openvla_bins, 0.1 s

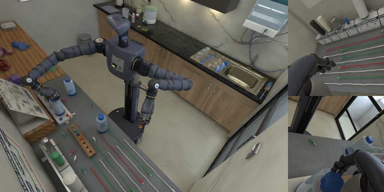R -710 16 1254, -10 67 74, 99 -1 14, 43, tips 15 16 125, 24 74 126, 6 75 126, -10 41 66, -21 39 60. L -2 130 1058, -11 67 74, 25 -70 67, 96, tips 15 12 123, 21 -106 124, 4 -106 125, -13 -107 122, -28 -104 102. Base. Camera 2079, 11 -67 -74

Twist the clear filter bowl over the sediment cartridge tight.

128 128 128 126 141 143 74 128 131 127 128 127 128 128 127 127 128 128 128 128 128 128 128 128 128 128 128 128 255 128 128 128 128 128 128 128 128 128 128 128 128 128 128 128 128 128 128
